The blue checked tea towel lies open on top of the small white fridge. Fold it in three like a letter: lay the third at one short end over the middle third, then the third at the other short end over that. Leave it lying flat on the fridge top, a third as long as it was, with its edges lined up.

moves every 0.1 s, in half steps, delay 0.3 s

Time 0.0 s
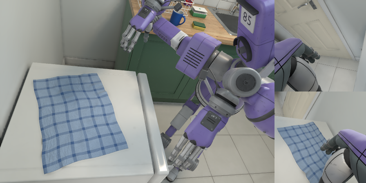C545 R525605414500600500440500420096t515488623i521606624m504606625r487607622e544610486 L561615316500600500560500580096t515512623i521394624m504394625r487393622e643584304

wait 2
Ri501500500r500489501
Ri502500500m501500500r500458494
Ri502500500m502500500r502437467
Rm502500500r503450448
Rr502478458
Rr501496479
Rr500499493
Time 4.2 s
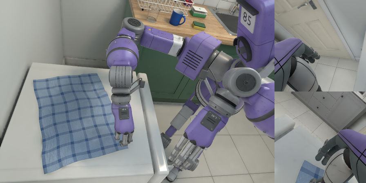C545 R524657342500600501529501404037t515520624i524573625m506573625r490540567e519606437 L561615316500600500560500580096t515512623i521394624m504394625r487393622e643584304

R500528500
R500516500
R500514502
Ri500501501
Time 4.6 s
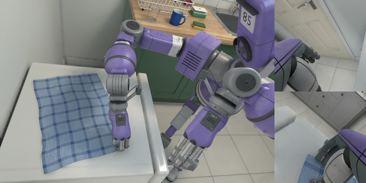C545 R523666341500600501528501404037t515520624i524573625m506573625r490540567e519609436 L561615316500600500560500580096t515512623i521394624m504394625r487393622e643584304

Rt500503500i500500501m500500501r500500499
R500512502t501508499i500498500m500498500r500500497
Rt501509499i499497500m500497500
Rr500500497
Rt500501500i500498500r500500497
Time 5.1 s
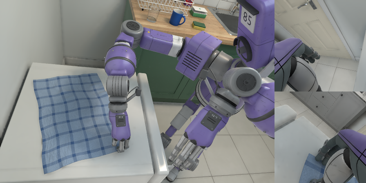C545 R523666340500600500528500404037t515520624i524572625m506572625r490540566e519609436 L561615316500600500560500580096t515512623i521394624m504394625r487393622e643584304

Rt499498501r500500497
Rr500501498
R499512506504500501500
R499512508t499497500r500500501
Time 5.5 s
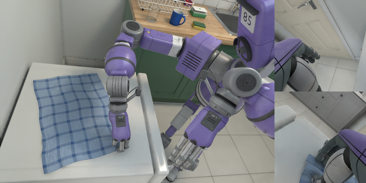C545 R523666340500600499528499404027t516528623i523570625m506569625r490540562e519609436 L561615316500600500560500580096t515512623i521394624m504394625r487393622e643584304

R498512510t499498501i500498501m500499501r500499506
R496512509t500504500i500499500m500498500r500499505e500490500
R496512509t501513497i499494499m500494498r500500501
R496512509t502522493i499489497m500490496r500500497
R498512510i499490498m500491497
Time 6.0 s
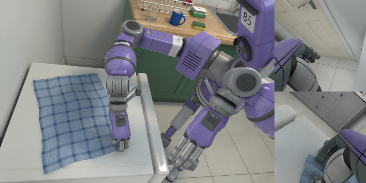C545 R523666341500600499528499404028t515526624i524570625m506569625r490540563e519609437 L561615316500600500560500580096t515512623i521394624m504394625r487393622e643584304

R498510510i499493499r500500497
R499508508t500505499i500496500m500496500r500500497
R497508508
R496508509t501506498i500495499m500496499r500501497
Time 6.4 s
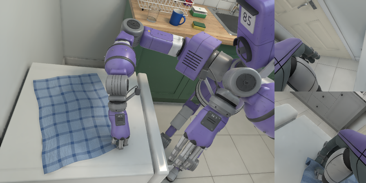C545 R522667342500600500528500404000t517546618i523560623m506559621r490540562e519608438 L561615316500600500560500580096t515512623i521394624m504394625r487393622e643584304

R496508509t501507498i499494499m500495499
R498508510t501508498r500501497
R499510508r500501498
R499510508t501509497i499492498m500494498
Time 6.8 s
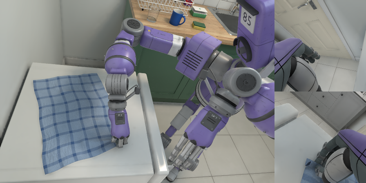C545 R522666343500600500528500404000t517547619i523559623m506557622r490540559e519608438 L561615316500600500560500580096t515512623i521394624m504394625r487393622e643584304

Rr500501499
Rt501510496
Ri499491497m499493497r500501499
R499506506
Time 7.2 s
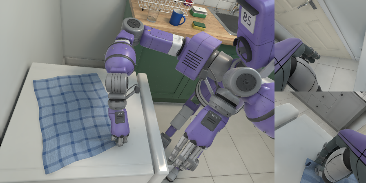C545 R522666344500600500528500404000t517547620i523559624m506556623r490542556e519608439 L561615316500600500560500580096t515512623i521394624m504394625r487393622e643584304

R496492511
R493474517m500493497
R492454519t500511495i499490497
R492450519
R495468513
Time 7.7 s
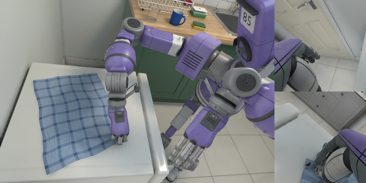C545 R521666345500600501528501404000t517547621i523559624m506555623r490543555e519608440 L561615316500600500560500580096t515512623i521394624m504394625r487393622e643584304

Rt500512495m499493497
hold
Ri498490497
hold
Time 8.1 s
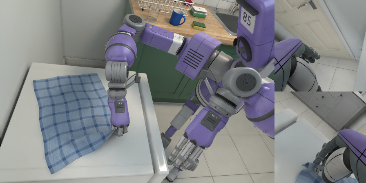C545 R520657349500600501528501404000t518547621i524558625m506555624r490543555e520606444 L561615316500600500560500580096t515512623i521394624m504394625r487393622e643584304

Rt500513494m500493497
R498498502
R494488511i498489496
R489476524
R484470540
R478470551502500500500
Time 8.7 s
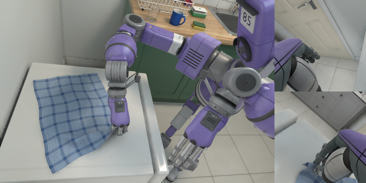C545 R520657349500600501528501404000t518546621i524558625m506553624r490543555e520605445 L561615316500600500560500580096t515512623i521394624m504394625r487393622e643584304

R476476554
R478488555t500514494
R478500555498500500500
R478512555
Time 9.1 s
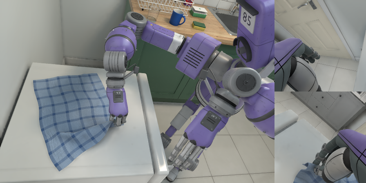C545 R517652356500600501528501404000t518546621i524558625m506553624r490543555e522605450 L561615316500600500560500580096t515512623i521394624m504394625r487393622e643584304

R476524554498500500500m499493496
R478530555
R478532551498500500500
R481530545496500499500
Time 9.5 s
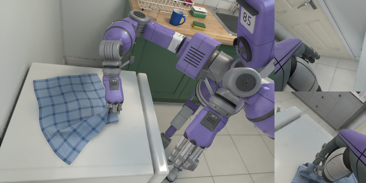C545 R512651368500600500528500404000t518547622i524558625m506554624r490543555e525607460 L561615316500600500560500580096t515512623i521394624m504394625r487393622e643584304

R485530536
R489530528498500500500
R492526519498500500500
R495520513498500498500i497489496
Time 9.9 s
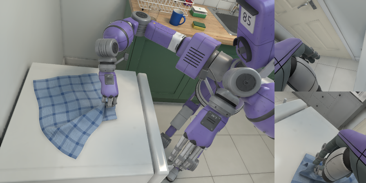C545 R507658379500600498528498404000t518547622i524558625m505553623r490543555e530611469 L561615316500600500560500580096t515512623i521394624m504394625r487393622e643584304

R496510509t499508496i498491497m501496498r500499503
R494504509t498497501i499497499m501502501r500497506
R494500513t497488503i500501500m501507502r500498506
R492500519t497487503r500499506
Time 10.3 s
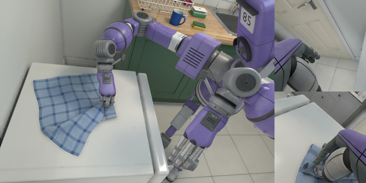C545 R506663383501600496528496404000t518547622i524558625m505553623r490543555e531612471 L561615316500600500560500580096t515512623i521394624m504394625r487393622e643584304

R490498523t497485502i500505500m500508501r500500505
R489494524t499495500i500502500m500503500
R490484523t500497500i500504500m500503500r500500502
R490474521m500502500
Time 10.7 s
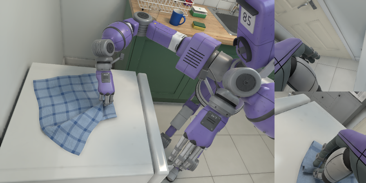C545 R504663386501600496528496404008t515536624i524559625m506559625r490541563e532613473 L561615316500600500560500580096t515512623i521394624m504394625r487393622e643584304

R491466504t500493500i500508500m500507500
R491464484500498500500t500489500i500510500m500510500
R486462455
R476464431502498500500m500505500
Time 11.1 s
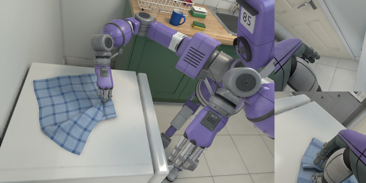C545 R502659391501600496528496404017t515531624i524563625m506563625r490540566e533613475 L561615316500600500560500580096t515512623i521394624m504394625r487393622e643584304

R473472416504498503500
R472480409e459476413 Le500498500
R472490407502498502500e466484410
R472496409502498500500
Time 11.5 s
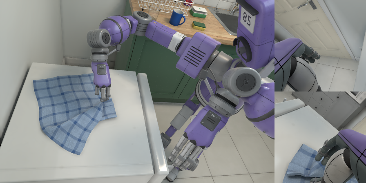C545 R499652383501600497529496404037t515521624i524572625m506572625r490541566e528610467 L561615316500600500560500580096t515512623i521394624m504394625r487393622e643584304

R470498409502498502500
R470500409502498502500
R472506409502498502500
R472510411502498502500
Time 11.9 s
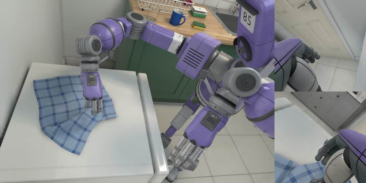C545 R493649363501600499531499405038t515520624i524573625m506573625r490541566e521605448 L561615316500600500560500580096t515512623i521394624m504394625r487393622e643584304

R476514422
R479516437
R484520454502498502500
R489520470
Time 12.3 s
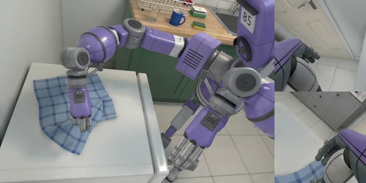C545 R486651342500600501533501405038t515520624i524573625m506573625r490541566e519604420 L561615316500600500560500580096t515512623i521394624m504394625r487393622e643584304

R494512487
hold
R500500500
hold
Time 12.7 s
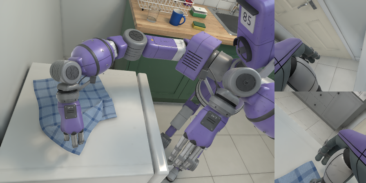C545 R484655334499600502533502406038t515520624i524573625m506573625r490541566e521606409 L561615315500600500560500580096t515512623i521394624m504394625r487393622e643584304

R500504500
R505514505
R509528506498502500500
R507536505
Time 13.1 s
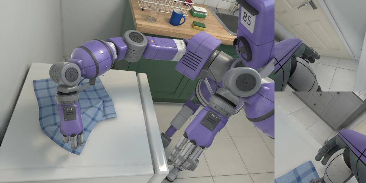C545 R484655333499600501533502406038t515520624i524573625m506573625r490541566e521606409 L561615316500600500560500580096t515512623i521394624m504394625r487393622e643584304

R502536502
R500530500
R500528500
R500522500
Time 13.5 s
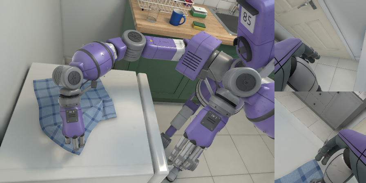C545 R485660334499600501533501405038t515520624i524573625m506573625r490541566e520608412 L561615316500600500560500580096t515512623i521394624m504394625r487393622e643584304

R500516498
R500508498
R500506500
hold
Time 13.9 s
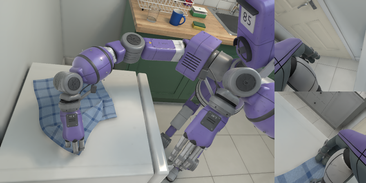C545 R485666334499600501533501405038t515520624i524572625m506573625r490541566e520611412 L561615316500600500560500580096t515512623i521394624m504394625r487393622e643584304

Ri500502501
hold
Rt501501500
Rt501503500i500499500m500498500
R499508504t501508499i500497500m500497500r500500499
R499508506t501517496i499492498m500493498r500500497
R499508508t502523494i499488498m500490497
R497508508i499489498m500490497r500500497
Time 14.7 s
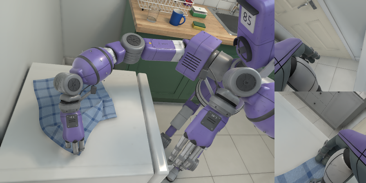C545 R485666334499600500533500405036t515521624i524571625m506572625r490541566e520611412 L561615316500600500560500580096t515512623i521394624m504394625r487393622e643584304

R497506508t501511497i499492499m500493499r500500497
R497504508t500503500
R497504508t498486506i501505503m500502504r500500504
R497504508t498492504i501504502m500502502
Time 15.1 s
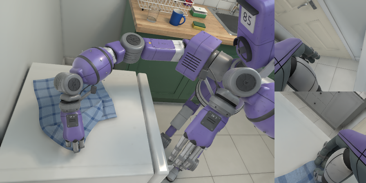C545 R485666335499600500533500405003t517543619i523560623m506562622r490541563e520611413 L561615316500600500560500580096t515512623i521394624m504394625r487393622e643584304

R497504508t500504499i500498500m500496499r500500501
R497506508t502519493i499492497m499491496r500500497
R497506508
R499504508t501510496r500500497
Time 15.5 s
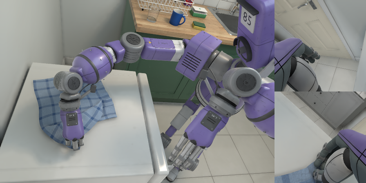C545 R484666336499600500533500405008t516537623i523559624m506561624r490540564e520611414 L561615316500600500560500580096t515512623i521394624m504394625r487393622e643584304

R499504508i500494498m500497499r500500497
Rm500497499
R497504504t501509496m500496499r500501497
Ri499494499
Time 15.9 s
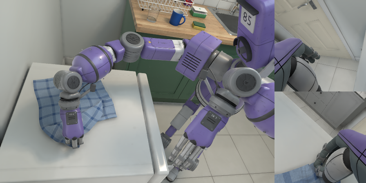C545 R484666337499600500533500405000t516547620i522556623m505554622r490540561e519611415 L561615316500600500560500580096t515512623i521394624m504394625r487393622e643584304

Rr500501498
R499502504i498493498r500501498
R501488506499502504500t501510496m500496499
R498472510495504507500r500501499
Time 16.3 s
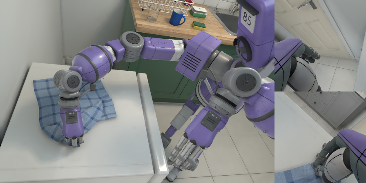C545 R483666338499600500533500405000t516547620i523555623m505553622r490541558e519611415 L561615316500600500560500580096t515512623i521394624m504394625r487393622e643584304

R495454513492504509500i499492498
R493448515492504509500t501511496m500495498
R494466509t499492504i501502502m501503503r500498510
Rt499495504i500498501m501500503
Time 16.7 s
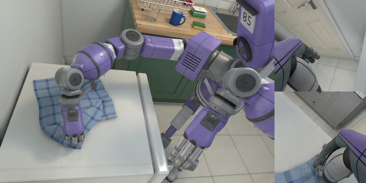C545 R483662339496600498531499405000t516547620i523555624m506552623r490543556e519608421 L561615316500600500560500580096t515512623i521394624m504394625r487393622e643584304

Rt499497503i500496501m500498502
Rt500499501i500497500m500500499
R501498496505498495500t500497500i500501500m500504500
R502496488510494488500t500489500i501510500m500512500
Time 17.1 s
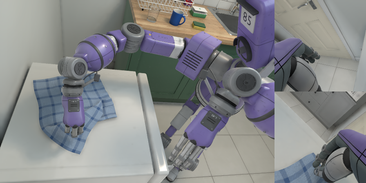C545 R482657341493600495530498404000t515543624i524555626m506554625r490541563e519606424 L561615316500600500560500580096t515512623i521394624m504394625r487393622e643584304

R505496483510492488500t500481500i500517500m500518501
R505496483t500482500m500516500
R506496487i499512499
R507494485
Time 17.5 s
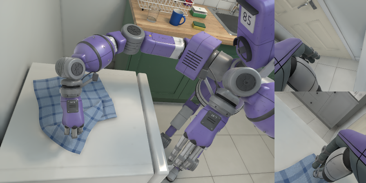C545 R483656339498600500532500405009t515536625i524558626m506560625r490541566e519606416 L561615316500600500560500580096t515512623i521394624m504394625r487393622e643584304

R507496485
R505496485
R504496491
hold
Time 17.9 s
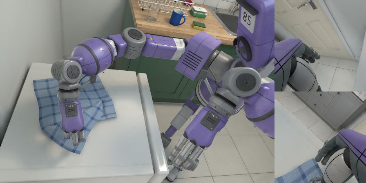C545 R484655336499600501534501406037t515521625i523573625m506573625r490541566e520605413 L561615316500600500560500580096t515512623i521394624m504394625r487393622e643584304

R500500498
hold
hold
hold
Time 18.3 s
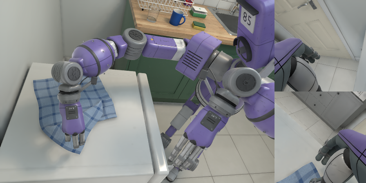C545 R485655334499600501533501406038t515521625i523573625m506573625r490541566e520605412 L561615316500600500560500580096t515512623i521394624m504394625r487393622e643584304

R499514508
R499528514
R500536510
R499536504500500498500
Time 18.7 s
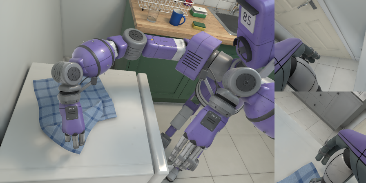C545 R485655334499600501533501406038t515521625i523573625m506573625r490541566e520605412 L561615316500600500560500580096t515512623i521394624m504394625r487393622e643584304

R500532500
R500528500
R500522500
R500516500
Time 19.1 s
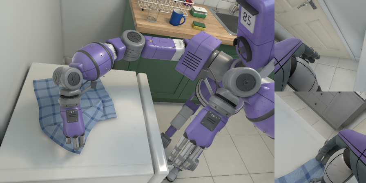C545 R485662336500600501533501406038t515521625i523573625m506573625r490541566e520608413 L561615316500600500560500580096t515512623i521394624m504394625r487393622e643584304

hold
R500506500
Ri501500500
hold
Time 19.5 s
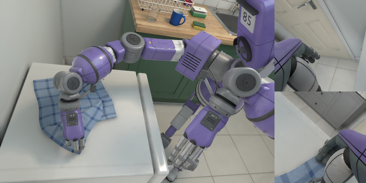C545 R485666336500600501533501406037t515521625i523573625m506573625r490541566e520610413 L561615316500600500560500580096t515512623i521394624m504394625r487393622e643584304

Ri501500501
hold
R500506502t500503499i500498500m500498500
R499508504t500507499
R499508506t501515497i499494498m500494498r500500498
R497508508t502521495i499490498m500491497r500500497
R497508508t502519494i499490498m500491497
R497506508t501513496i499492499m500493498r500500497
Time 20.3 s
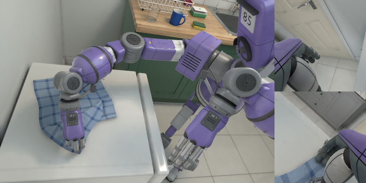C545 R485666336500600500533500406028t515527624i524570625m506570625r490541565e520611413 L561615316500600500560500580096t515512623i521394624m504394625r487393622e643584304

R497504508t500507498i499494499m500494499r500500497
R497504508
R497504506t500505499i500495500m499496500r500500497
R499504506t500506498i500494499m499496500
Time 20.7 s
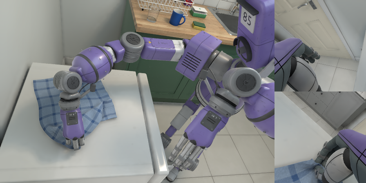C545 R484666337500600501533500406000t517545619i522560623m506561622r490541562e520611414 L561615316500600500560500580096t515512623i521394624m504394625r487393622e643584304

R499504508t501507498r500501497
R497506508t501508497i499493498m500495499
R497506508t501509497i499492498
R497506508r500501499
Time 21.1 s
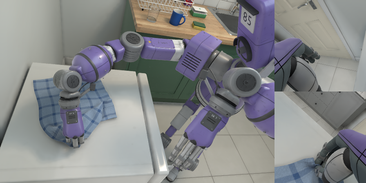C545 R484666338500600501533500406000t517546620i523559624m505557622r490541558e519611415 L561615316500600500560500580096t515512623i521394624m504394625r487393622e643584304

R497506508m500495498
Rt500510496i499491497
Rm500494498
hold
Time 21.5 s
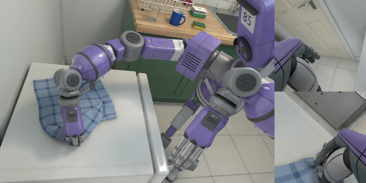C545 R484666339500600500533500406000t517546620i523559624m506556623r490542556e519610416 L561615316500600500560500580096t515512623i521394624m504394625r487393622e643584304

R499504504502502502500t500511496i498490497
R499490506499502506500
R498472510497504508500
R494454511492504509500t500512495i499489497m500493497
R492448513492504509500
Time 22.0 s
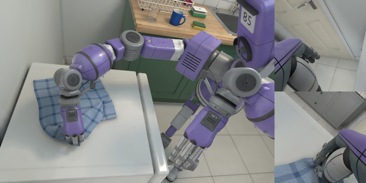C545 R483666340499600501533501405000t517546621i523558625m506555623r490543556e519610417 L561615316500600500560500580096t515512623i521394624m504394625r487393622e643584304

R494464509i498489496
R497486504500502502500t500514494m500492496
Ri497489496
Ri498489496
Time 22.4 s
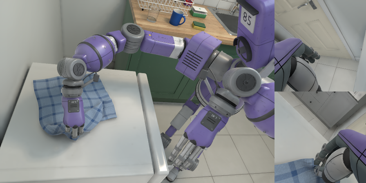C545 R482657342493600496530498405000t517545621i524557625m506555624r490543556e519606424 L561615316500600500560500580096t515512623i521394624m504394625r487393622e643584304

hold
R498500502498500502500
R490500510495502505500
R480496521492504509500
R471486527492504511500
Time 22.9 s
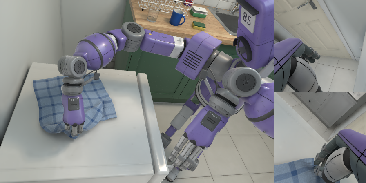C545 R482656342492600496529498404000t517546622i524558625m507555624r490543556e519606425 L561615316500600500560500580096t515512623i521394624m504394625r487393622e643584304

R466480528492504509500
R462484530492504509500
R460492529492506511500
R458502529494506511500
